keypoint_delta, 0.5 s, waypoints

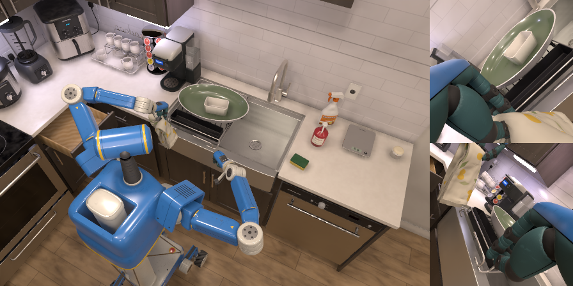R 42 1347 916, -17 91 39, -37 -42 83, 0, tips 10 44 120, 23 46 124, 3 52 126. L -236 1272 1144, 4 100 6, -52 7 -85, 4, tips 4 -28 123, 21 -43 123, 3 -50 127. Base. Camera 2468, 2 79 61, 100 -3 0

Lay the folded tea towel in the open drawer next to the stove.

R500500500499500500499500500t499499500i500500500m501499499 L499500500503499503498500496t516458482i496520487m503517490 B470645495
